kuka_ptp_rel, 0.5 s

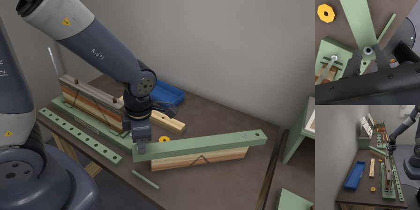R joints 23 18 123 0 40 21, 313 -107 909, 0 0 -100, -70 -72 0, 30. Torso joints 499. Base. Camera 26 -363 1363, 64 45 -62, 58 -81 2

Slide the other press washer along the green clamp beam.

PTP_REL {A1 -0.07, A2 0.99, A3 0.54, A4 -0.01, A5 -1.52, A6 0.08}
